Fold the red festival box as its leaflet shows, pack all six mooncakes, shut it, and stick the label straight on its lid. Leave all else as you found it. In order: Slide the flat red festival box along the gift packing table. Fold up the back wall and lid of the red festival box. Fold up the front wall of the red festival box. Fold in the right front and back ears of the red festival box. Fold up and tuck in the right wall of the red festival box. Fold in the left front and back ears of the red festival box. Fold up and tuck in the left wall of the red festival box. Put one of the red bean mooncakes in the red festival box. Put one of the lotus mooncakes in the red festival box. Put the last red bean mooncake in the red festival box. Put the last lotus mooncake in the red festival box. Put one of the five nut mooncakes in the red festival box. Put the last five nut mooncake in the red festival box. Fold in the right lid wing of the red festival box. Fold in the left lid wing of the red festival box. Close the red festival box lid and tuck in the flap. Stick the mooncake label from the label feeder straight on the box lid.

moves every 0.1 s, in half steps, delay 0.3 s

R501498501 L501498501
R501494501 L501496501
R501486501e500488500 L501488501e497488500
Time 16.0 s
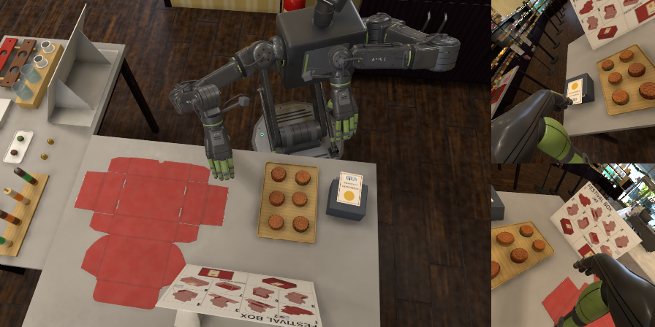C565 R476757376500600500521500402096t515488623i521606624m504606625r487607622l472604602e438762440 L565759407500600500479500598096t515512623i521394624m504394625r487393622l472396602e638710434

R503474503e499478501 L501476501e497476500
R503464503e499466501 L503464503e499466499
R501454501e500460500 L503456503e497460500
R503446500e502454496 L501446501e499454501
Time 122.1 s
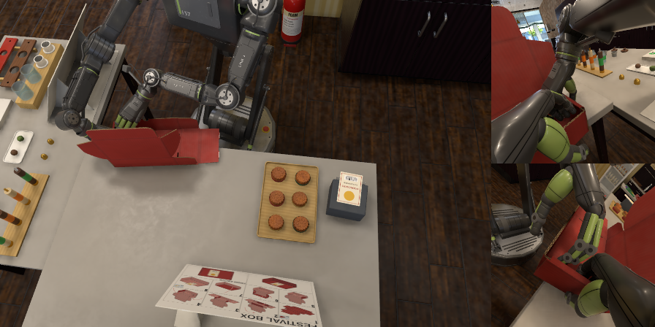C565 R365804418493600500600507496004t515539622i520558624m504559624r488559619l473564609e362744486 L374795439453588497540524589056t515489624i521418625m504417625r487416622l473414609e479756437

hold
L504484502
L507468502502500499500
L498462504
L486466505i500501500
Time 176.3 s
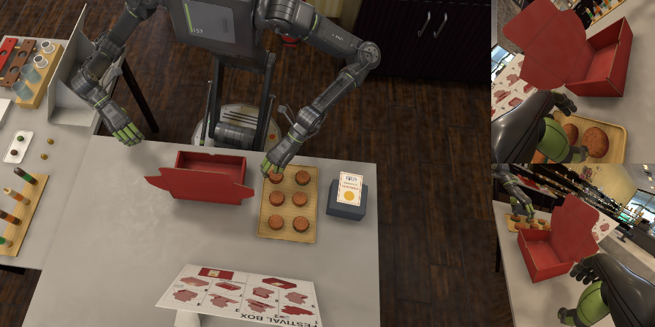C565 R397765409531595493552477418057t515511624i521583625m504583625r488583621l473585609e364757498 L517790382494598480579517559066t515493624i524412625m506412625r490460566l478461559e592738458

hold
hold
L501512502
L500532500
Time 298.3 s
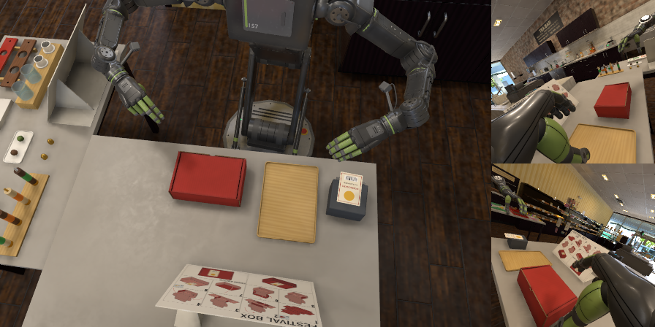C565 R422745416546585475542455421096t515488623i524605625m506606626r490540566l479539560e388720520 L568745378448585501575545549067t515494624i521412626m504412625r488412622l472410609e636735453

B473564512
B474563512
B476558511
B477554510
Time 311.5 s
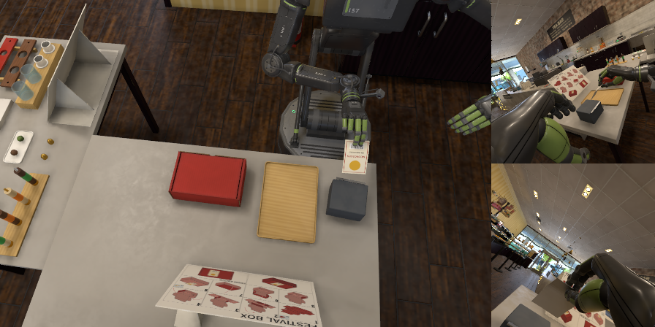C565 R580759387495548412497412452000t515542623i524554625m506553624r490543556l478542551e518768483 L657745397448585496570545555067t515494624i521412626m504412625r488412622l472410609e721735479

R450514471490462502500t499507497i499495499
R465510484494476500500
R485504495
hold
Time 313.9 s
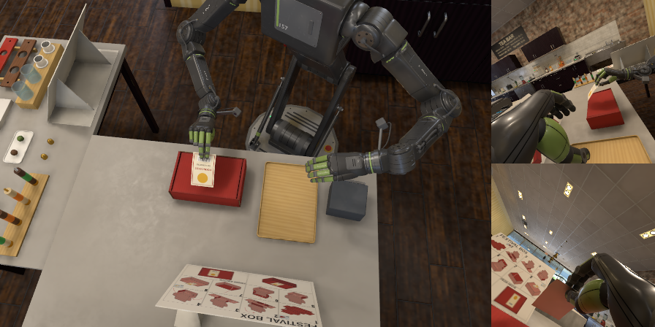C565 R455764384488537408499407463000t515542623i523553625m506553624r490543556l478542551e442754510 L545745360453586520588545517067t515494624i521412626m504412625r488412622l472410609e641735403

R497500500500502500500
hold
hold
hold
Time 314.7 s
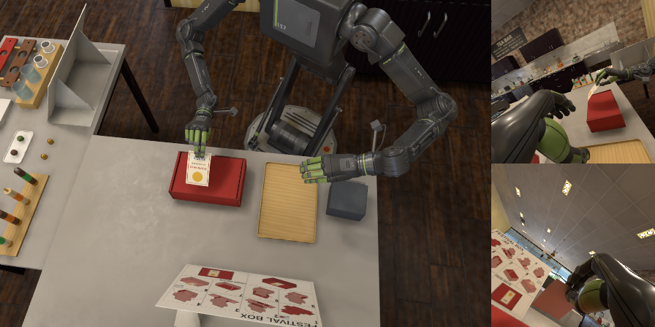C565 R453764385486537408498407463000t515542623i523553625m506553624r490543556l478542551e441754510 L544745359452585521588545516067t515494624i521412626m504412625r488412622l472410609e639735402

L434520504493506489500t501488500i500504500m500503500
L404530502489508485500t500496500i500503499m500504500r500504500l500503500
L395532503489508485500i500503500l499501499
L394534504490508484500t500501500i500499500m500501500r500504500l499500499
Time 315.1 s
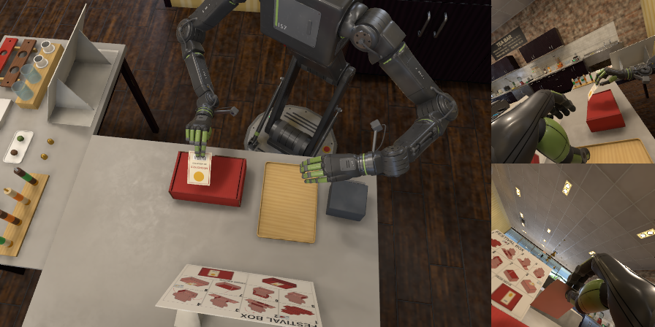C565 R454764385486537408498407463000t515542623i523553625m506554625r490543556l478542551e442754510 L543746360453586521588544516067t515494624i521412626m504412625r488412622l472411609e638735401

L394534504489508482500t500491499i500503500m500501500l499500498
R502506504 L395534506487508484500t500496500i500504500m500505500r500504500l499496498
R501522508498500496500 L395534506489508485500i500504500r500504500l499497498
R501532508500500494500 L394534504489508485500t500499500i500505500m500505500r500505500l500502499
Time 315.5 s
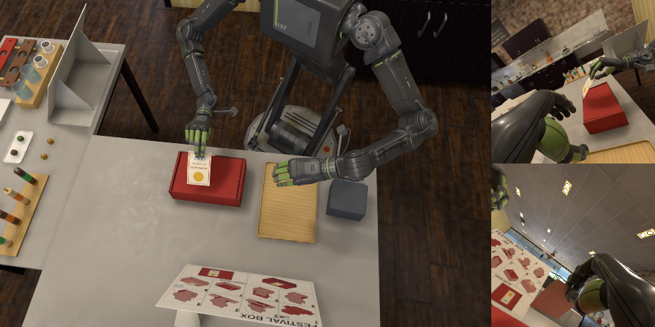C565 R453764385486537408498407463000t515542623i523553625m506554625r490543556l478542551e442754510 L521754360465592518594534507058t515489624i521415626m504416625r488416622l473418611e620739390

R501534508500500494500 L395534503487508484500t500501500i500502500m500501500l500506500
R500528506 L394534504487508484500t501489499i500505500m500502500r500504500l500507500
R502524504500500497500 L394534504489508482500t500497500i500505500m500504500
R502522507504500498500 L395534506490508484500t500497500i500505500m500505500r500505500l500505500
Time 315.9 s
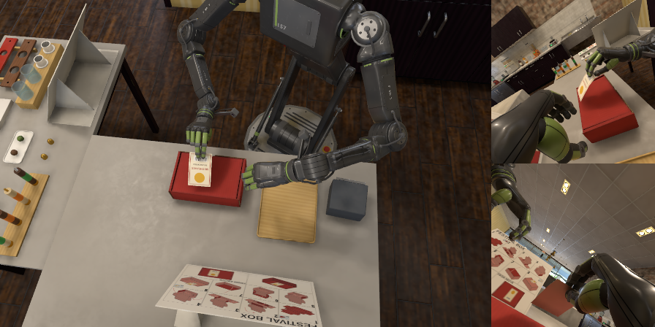C565 R454768386486537408496407463000t515542623i523553625m506554625r490543556l478542551e442755510 L499762360478597513597523498049t515484624i521420626m504421625r488421622l472416609e597741383

R504524514513500498500 L394534504489508485500t499500501i500504500m500505500
R504526517517500499500 L397538510488508487500t499497500i500504500m500505500r500504500l500504500
R504526517518500497500 L399540519489508488500t500492499i500505499m500502500
R504520514515500497500 L413542531494504492500t500498500i500502500m500502500
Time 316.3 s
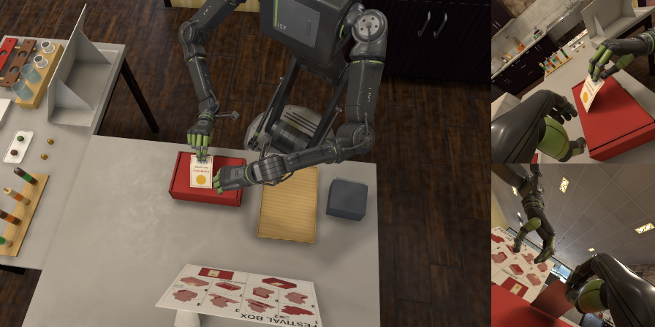C565 R454774387487538408494408462000t515542623i523553625m506554625r490543556l478542551e444756510 L477770360491599507599509490039t516479624i521426626m504425625r488426622l472423609e572738382

L432540542t501491498i500505499m500503499
R503500503 L458530537t500502500i500499500m500501500
L483514520499500502500
hold
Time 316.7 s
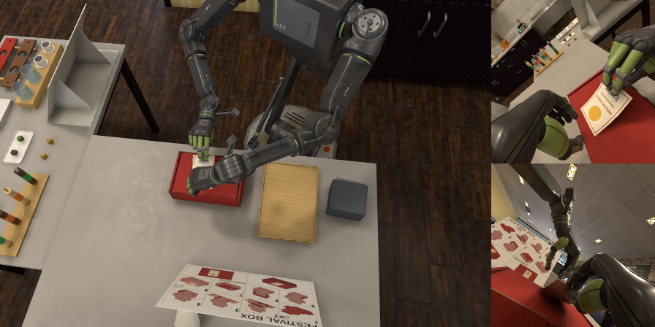C565 R454781390488549414492413451000t515542623i523553625m506554625r490543556l478542551e444757514 L456779364501600501599499484029t515474624i521431625m504429625r488430622l472427609e547732389

hold
hold
hold
hold
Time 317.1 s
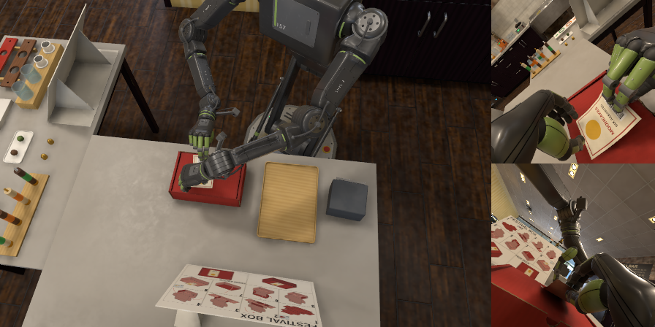C565 R454781390488550414492414450000t515542623i523553625m506554625r490543556l478542551e444757514 L450783369501600500599499484030t515475624i521430625m504430625r488430622l472427609e541732393

R504496498m500495498
hold
hold
hold
R500494500500502500500
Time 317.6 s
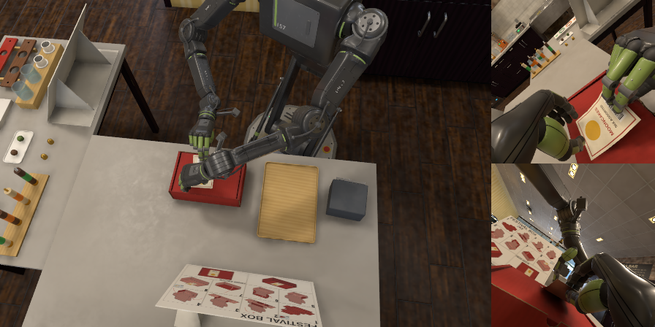C565 R454781390488550414492413451000t515542623i523553625m506553625r490543556l478542551e444757514 L450783369501600500599499484031t515476624i521430625m504430625r488430622l472427609e542732393

R498492499500504500500
R498496499500506500500
R498502499 L504496501
R500504500
R502500501499502502500
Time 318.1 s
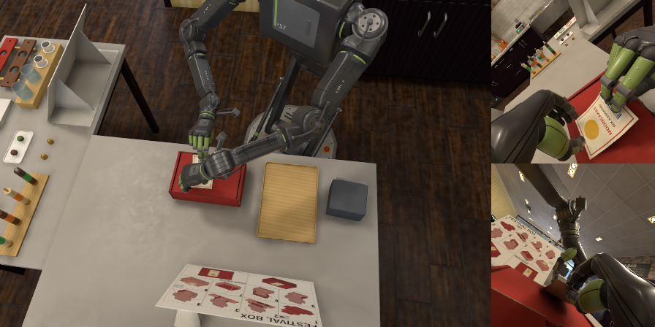C565 R454780390487550414491413451000t515542623i523553625m506553625r490543556l478542551e444757514 L450783369501600500599499484031t515476624i521430625m504430625r488430622l472427609e542732393

hold
R502498501500500500500
hold
hold
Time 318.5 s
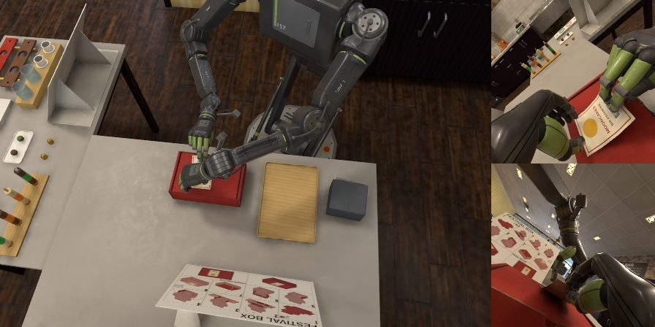C565 R453781389485550415491413451000t515542623i523553625m506553625r490543556l478542551e445758513 L450783369501600500599499484031t515476624i521430625m504430625r488430622l472427609e542732393

L505512504
L503526505
Rt501508498i499497499 L503528505
L503520503
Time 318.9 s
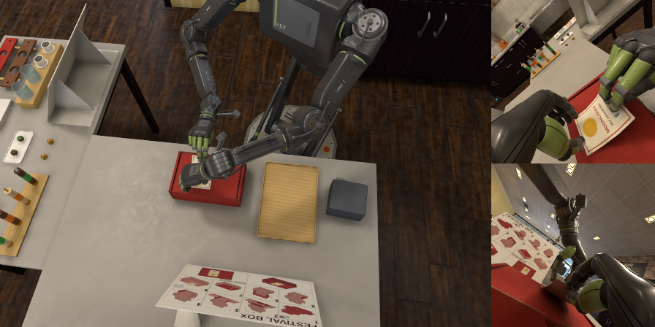C565 R453781390485550415490413451000t515542623i523553625m506553625r490543556l478542551e445758513 L450783369501600500599499484031t515476624i521430625m504430625r488430622l472427609e542732393

L504512501
hold
Rt500508497i500495498m499494497 Lt500498500
Lt500494499i500503500m500502500
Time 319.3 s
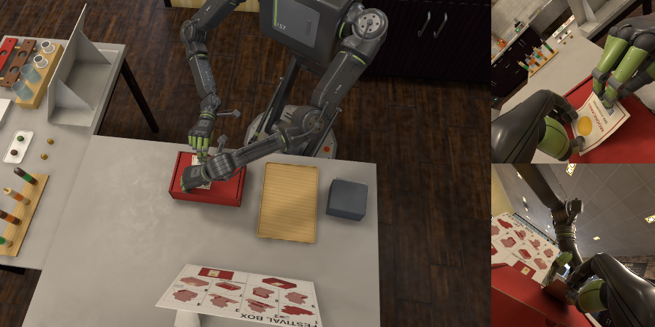C565 R453781390485550415490413451000t515542624i523553625m506553625r490543556l478542551e445758513 L451789369501600500599499484031t515476624i521430625m504430625r488430622l472427609e541734395

Lt501490498i500505499m500503499
L504506501
L506506500t500497500i500502500m500501500
L506508500t499502501i500500501m500499501
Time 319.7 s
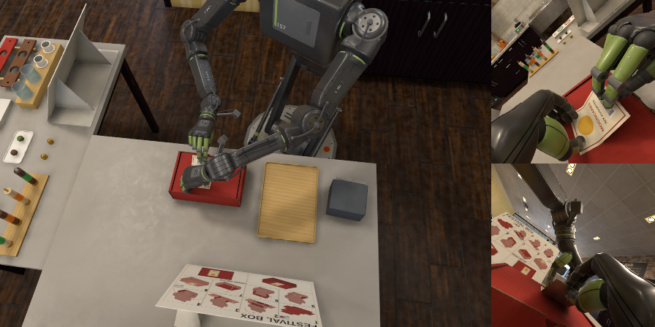C565 R453781390485550415490413451000t515542624i524553625m506553625r490543556l478542551e445758513 L451789369501600500599499484029t515475624i521431625m504431625r488430622l472427609e541734395

L507510501t499504501i500499501
Lt499505501i500498500
Lt499506501i500497500
Lm500498501
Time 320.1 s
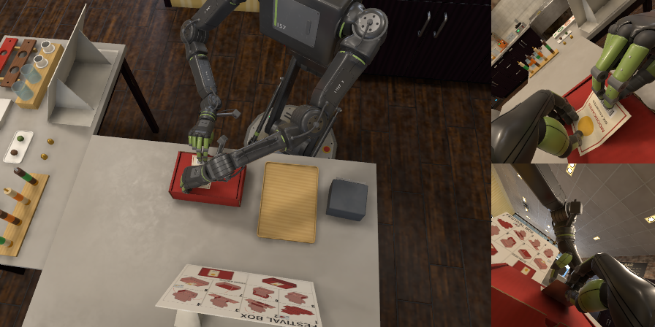C565 R453781390485550415490413451000t515542624i524553625m506553625r490543556l478542551e445758513 L450789369500600500599500484019t516467623i521434625m504433624r488430622l472427609e541734395

Lt499506502i500497501
Rt500507498i499497499m500496498
R503496500t500502499i500499499m500499499 L508512499t499506501
Rt500499500i500501500m500501500
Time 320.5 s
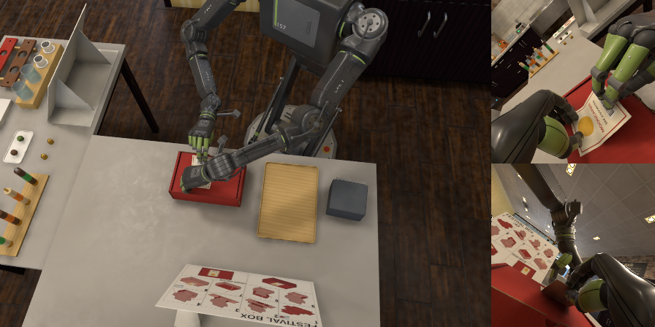C565 R453781390485550415490413451000t515542624i524553625m506553625r490543556l478542551e445758513 L450789369500600500599500484021t516469623i521434624m504433624r488430622l472427609e541734395

R503494500t500497500i500503500m500503500
Rt500499500i500501500m500501500
R502496501t500498500i500503500m500503500
R502496504t500493500i500506500m500506500r500499502l500499501
R506494521t500492500i500507501m500507501r501496503l501497503
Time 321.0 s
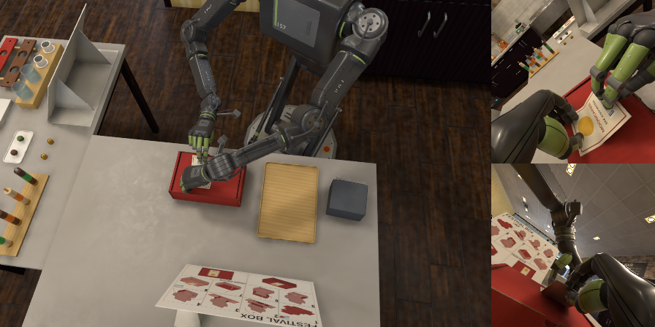C565 R453781389485550415490413451000t515540624i524554625m506554625r490543556l478542551e445758513 L450789369500600500599500484023t516471623i521433625m504433624r488430622l472427609e541734395

R509494539t500493500r500499505l500499504
R510492559t501498499m500502500r500499504l501499503
R513490571r500501505l500501504
R516490580t501501499l501499504
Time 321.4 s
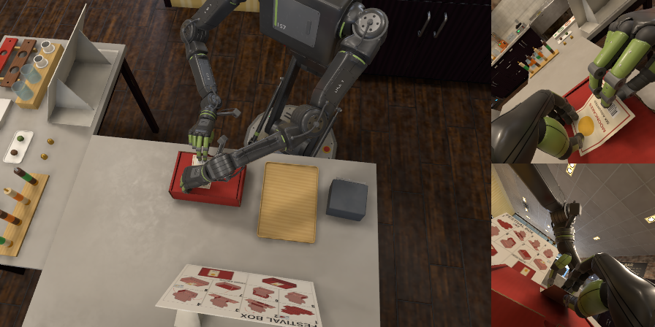C565 R453780391485550415490413451015t515530625i524560625m506560625r490541557l478540552e445758515 L450789370500600500599500484024t517471623i521433625m505433624r488430622l472427609e541734395

R513490574t500501499r500501503l501499504 Lt499502501
R508494543r500500502e490482533
Rt500502500l500500501
Rr500499501
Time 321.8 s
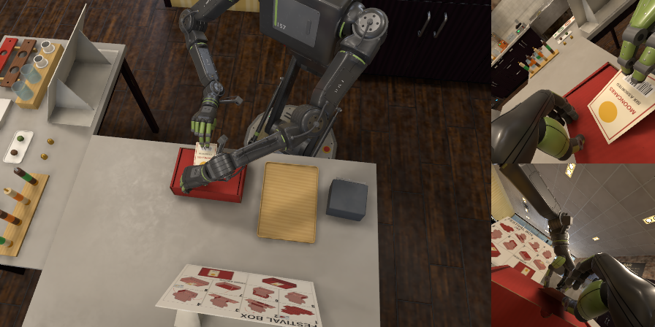C565 R456779405485550415490413451019t515529624i524562625m506562625r490541563l478540557e443755527 L450789370500600500599500484027t516473623i521432625m504431625r488430622l472427609e541734395

Rr500499501
R503498500
Rt499501501
R487498502t499500501i500501500m500501500 L509506502
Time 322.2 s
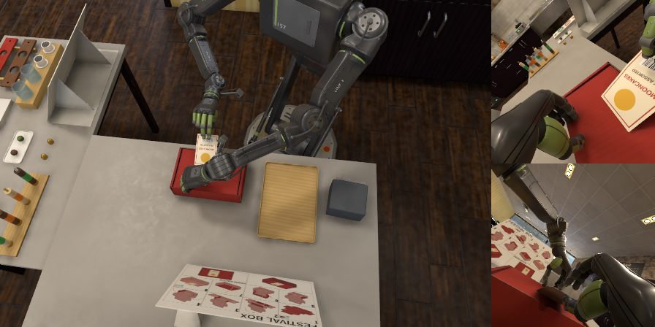C565 R457778411485550415490413451017t516530624i524562625m506562625r490541566l479539560e442753531 L450789370500600500599500484027t516473624i521432625m504431625r488430622l472427609e541734395

R464498506 L512490505
R450492510t500496500i500504500m500504500 L511480518
R453486512 L512480539501500498500t500502500i500499500m500499500
R460482513t500493499i500505500m500505500 L512494547
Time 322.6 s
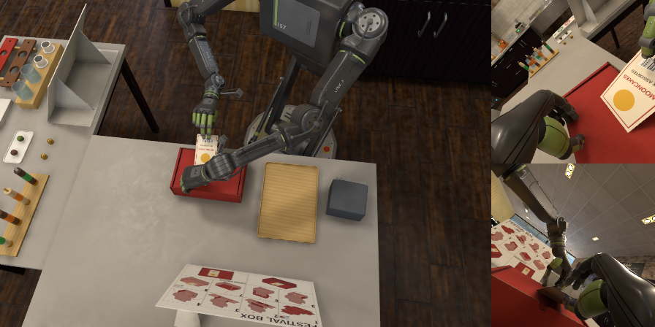C565 R456778411485550415490413451017t515531625i524562625m506563625r490540566l479539560e441752532 L450789370501600500599499484027t516473624i521431625m504431625r488430622l472427609e541734395

R472486511t500494499 L510504532
R488492505t500495500 L507504514
hold
L503498500
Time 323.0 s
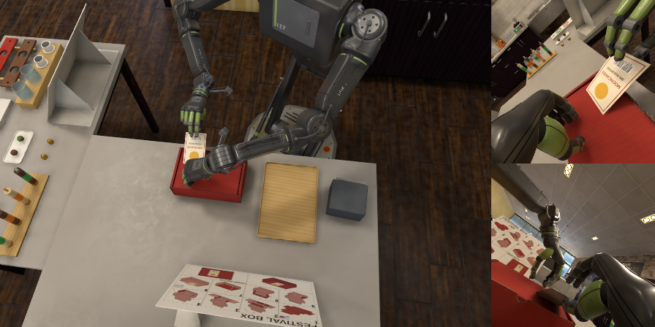C565 R445776413485550415490413451025t515527624i524566625m506567625r490540566l479539560e438747535 L452786376502600500599498484031t515476624i521430625m504430625r488430622l472427609e546738393

hold
Rt500498500i500503500m500503500
R488490505 L502506504499500502500
R464482509t501498500i500503500m500503500 L501520508
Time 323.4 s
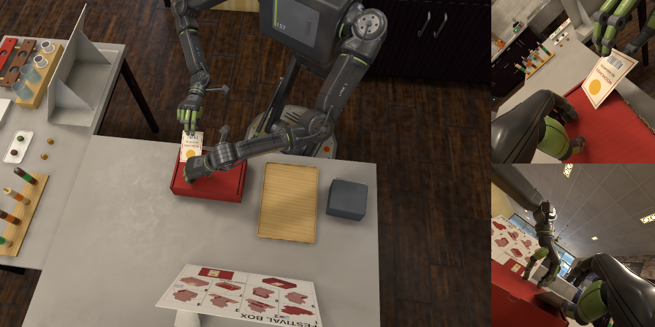C565 R443776413485550415490413451032t515521624i524568625m506569625r490540566l479539560e437746535 L453787377502600500599498484031t515476624i521430625m504430625r488430622l472427609e547739394

R454478511t501497500i500504500m500504500 L502520510
R458480512m500503500 L503512505500500500500
R464482509t500494500i500505500m500505500
R464484509i500503500m500502500
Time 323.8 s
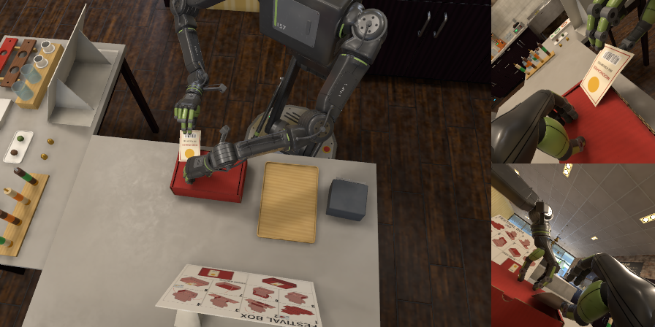C565 R439774414485550415490413451037t515520624i524571625m506572625r490540566l479539560e436744536 L452789378501600500599499484031t515477624i521431625m504430625r488430622l472427609e547740394

R463484510t500492499i500505500m500505500 L505500504t502498500
R464484509 L505482510
R476488506 L508476525m499499501
R493492505 L512480542t500500501
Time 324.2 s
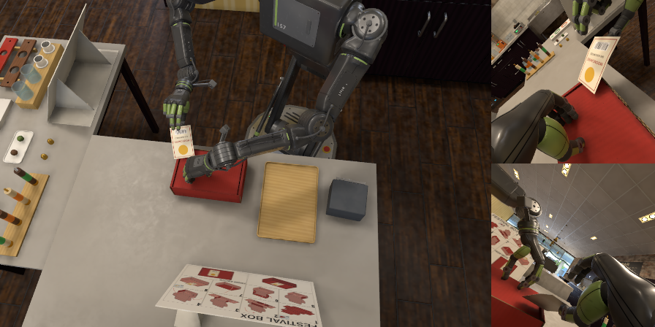C565 R431770417485550415490413451047t515515624i524577625m506577625r490540566l479539560e433739538 L452789378501600499599499484032t514477624i521431625m504431625r488430622l472427609e547740394

Rt500501500 L514498546t500501500
Rt500501501 L510510537m500501499
Rt500502501 L506520521
Rt500502501 L502524507
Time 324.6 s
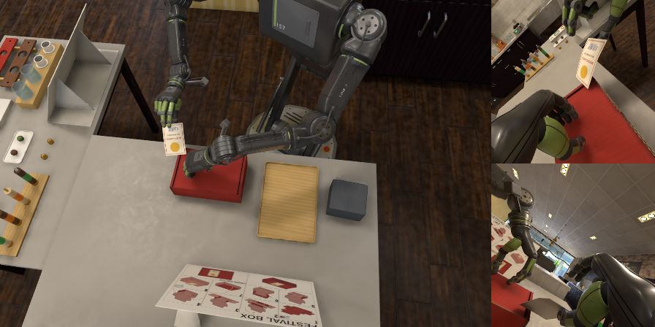C565 R425768418485550415490413451056t515509623i524580625m506580625r490540566l479539560e432735540 L453786383501600500599499484031t515476624i521430625m504429626r488430622l472427609e549742394

Rt500503500 L502518501
hold
Rt500502500 Lt499498500
hold
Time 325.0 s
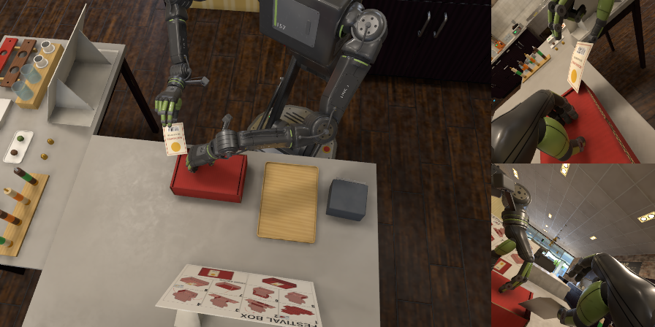C565 R425768418485550415490413451054t515511624i524580625m506580625r490540566l479539560e432735540 L454789389501600500599499484032t515478624i521431625m503431625r488430622l472427609e551745395

Rt499501500
Lt499497501m501499501
hold
Lt499497500
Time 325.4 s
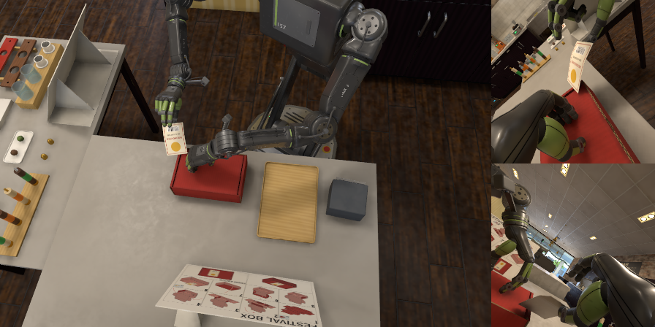C565 R425768418485550415490413451052t515513624i524580625m506580625r490540566l479539560e432736540 L454789389501600500599499484032t515478624i521431625m503430625r488430622l472427609e551745395

hold
hold
Lt499497499
R503498497
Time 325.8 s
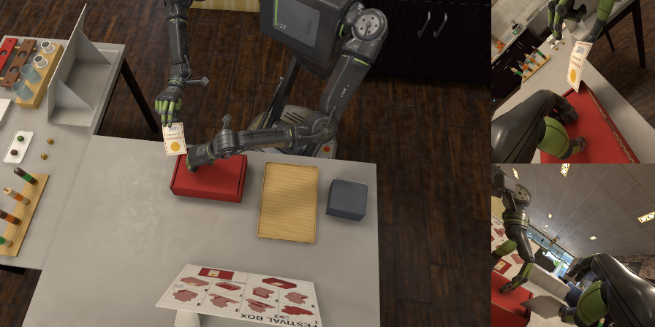C565 R425768418485550415490413451051t515514624i524580625m506580625r490540566l479539560e432736540 L454789389501600500599499484032t515477625i521430625m504430625r488430622l472427609e550745395

Lt498496500
R503498500t501500500
Lt498495500
hold
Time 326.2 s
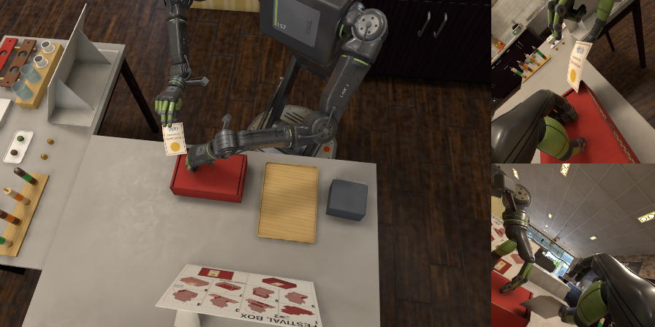C565 R425768418485550415490413451051t515514624i524580625m506580625r490540566l479539560e432736539 L454789389501600499599499484032t515478624i521430625m504430625r488430622l472427609e550745395

hold
R502500501i500497500m500498500 L504500498t498495499m499499501
R502502501t500504500i499498500 L504486498
R503502503t500508500i499496500m500497500r500500498l500501498 L501474496t500499499
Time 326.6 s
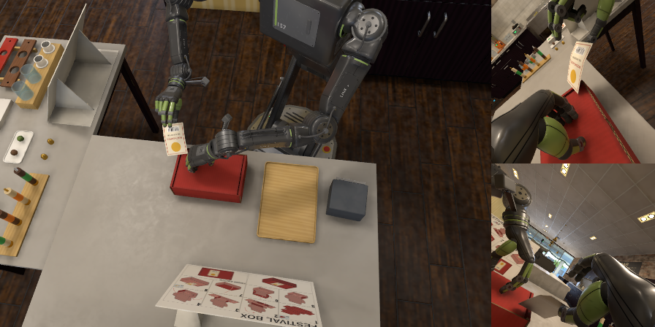C565 R425768418485550415490413451051t515514624i524580625m506580625r490540566l479539560e432736539 L454789389501600500599499484032t515477625i521430625m504430625r488430622l472427609e550745395

R505500504t500508499r500500497l501500497 L499466492t501503500m500500499
R505500504t500508499i500497499m500497499r500500497l501501497 L500470482m501501499
R505502504t500502500i500499500m500499500r500500497l501501497 L497476469
R503502503t500503500i500499500m500498500r500500497 L492480459
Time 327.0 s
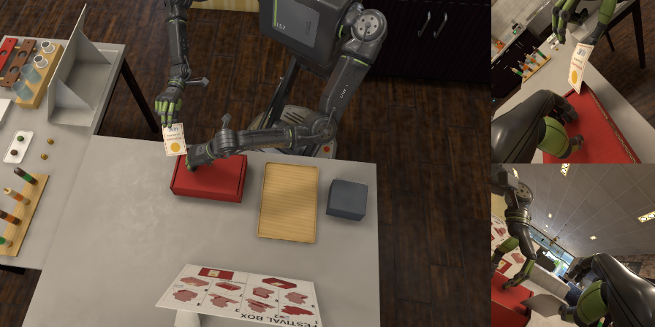C565 R425769418485550415490413451046t515517624i523577625m506578625r490540566l478539559e432736540 L453787388501600500599499484028t514473624i521430625m503429626r488430622l472427609e551744395

R503502503t500499500i500501500m500501500r500500497l500500498 L492484457
R503502503t500502499i500499499m500499499r500500497l500500498 L494490455
R503502503t500498500i500501500m500501500l500500498 L495494454
R503502503t500501500i500499500m500499500r500501497l500501498 L496496452
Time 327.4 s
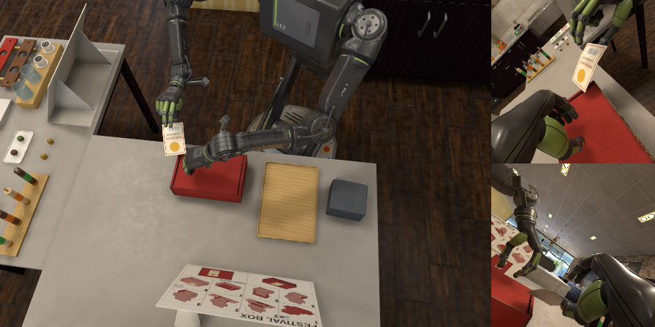C565 R425770419485550415491413451037t515523624i523575625m506576625r490540561l479540555e432736540 L452782382501600500599499484031t514476624i521430625m504430625r488430622l472427609e548740393

R506502502t500498500i500501500m500501500l500501498 L495496456
R506502502t500502500i500499500m500499500 L498496472
R503502503t500499500i500501500m500501500r499501499l500501499
R503502503t500502500i500499500m500499500
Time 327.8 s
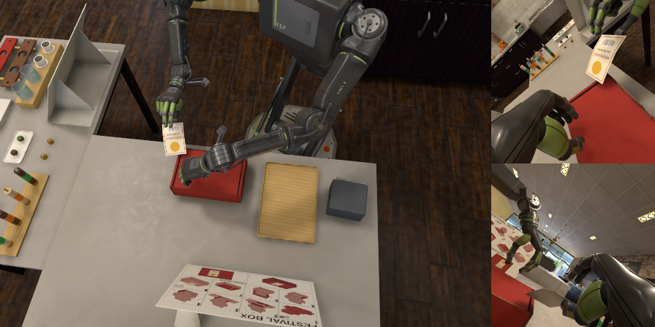C565 R425771419485550415490413451037t515523624i523575625m506576625r490540558l479541553e432736540 L451781372501600500599499484031t514476624i521430625m504430625r488430622l472427609e543734393

R505500504t500498500i500501500m500501500r500501499 L504498501
R503500503t500501500i500499500m500499500r500502499
R503502503t500502500
Rt500508499i500494500m500494500
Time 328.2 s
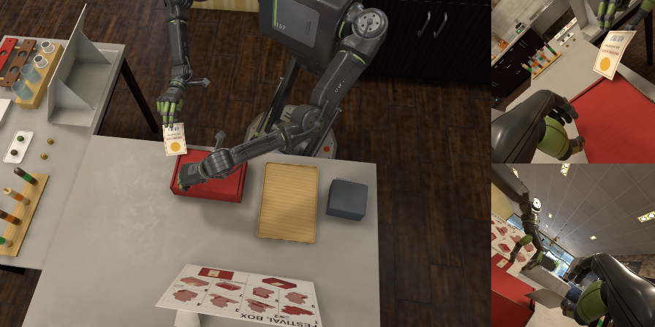C565 R425772420485550415490413451037t516524623i523575625m506576625r490542557l478542551e433736540 L450781368501600500599499484031t514476624i521430625m504430625r488430622l472427609e541731393

Ri500494500m500494500
Rt500506499i500494499m500494499
Rt500505499i500495499m500495499
Rt500504499m500496499
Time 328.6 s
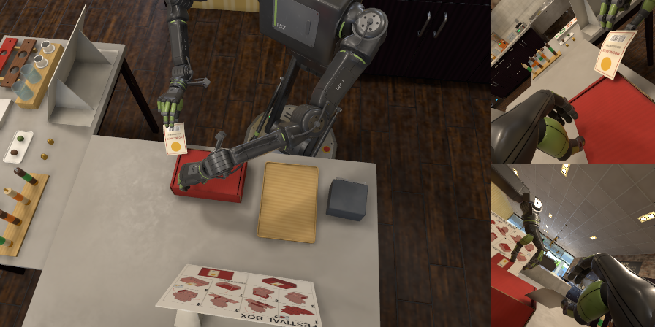C565 R426773420485550415490413451029t516528623i523571625m506572625r490543556l478542551e433736540 L450781368501600500599499484031t514476624i521430625m504430625r488430622l472427609e541731393

Rt500504500i500497500m500497500
Rt500503500i500497500m500497500
Rt500503500i500497500
Rt500503500i500497500m500497500
